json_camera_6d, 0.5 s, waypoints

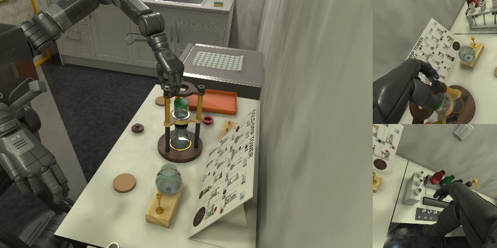R -291 129 569, -4 79 61, 83 37 -42, 69, tips 16 5 124, 21 90 125, 4 89 125, -10 40 66, -21 39 60. L -66 -123 950, -4 79 61, -67 -47 57, 34, tips 15 -23 124, 23 -71 125, 7 -71 125, -10 -41 64, -22 -40 58. Base. Camera 803, 4 -79 -61
{"right": {"position": [-0.291, 0.129, 0.569], "rotation": [0.557, -0.488, 0.672, 0.829, 0.367, -0.421], "gripper": 0.069, "thumb": [0.016, 0.005, 0.124], "index": [0.021, 0.090, 0.125], "middle": [0.004, 0.089, 0.125], "ring": [-0.010, 0.040, 0.066], "little": [-0.021, 0.039, 0.060]}, "left": {"position": [-0.066, -0.123, 0.950], "rotation": [-0.740, 0.385, -0.552, -0.672, -0.474, 0.569], "gripper": 0.034, "thumb": [0.015, -0.023, 0.124], "index": [0.023, -0.071, 0.125], "middle": [0.007, -0.071, 0.125], "ring": [-0.010, -0.041, 0.064], "little": [-0.022, -0.040, 0.058]}, "base": [0.000, 0.000, 0.000]}

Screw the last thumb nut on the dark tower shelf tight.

{"right": {"position": [-0.292, 0.130, 0.569], "rotation": [0.557, -0.489, 0.671, 0.829, 0.368, -0.420], "gripper": 0.069, "thumb": [0.015, 0.005, 0.124], "index": [0.021, 0.090, 0.125], "middle": [0.004, 0.089, 0.126], "ring": [-0.010, 0.040, 0.066], "little": [-0.021, 0.039, 0.060]}, "left": {"position": [-0.066, -0.123, 0.948], "rotation": [-0.062, 0.607, -0.792, -0.997, -0.075, 0.021], "gripper": 0.034, "thumb": [0.015, -0.023, 0.124], "index": [0.024, -0.071, 0.125], "middle": [0.007, -0.071, 0.125], "ring": [-0.010, -0.040, 0.065], "little": [-0.022, -0.039, 0.059]}, "base": [0.000, 0.000, 0.000]}
